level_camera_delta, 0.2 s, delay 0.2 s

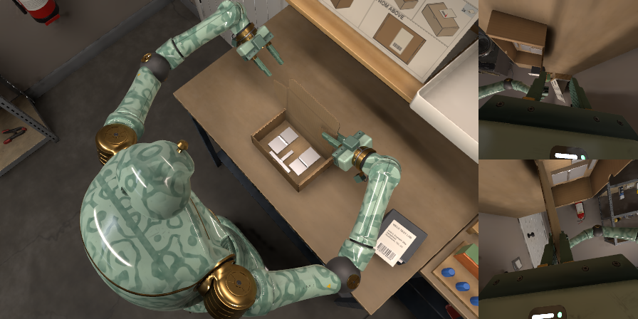R 144 1047 459, -61 34 71, -76 -2 -65, 8. L -10 1039 703, 58 61 -54, 72 -7 69, 45. Base. Camera 1225, -11 93 35, 99 12 0

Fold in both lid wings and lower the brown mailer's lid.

R500500500500501500492 L532519480491498503500 B500500500
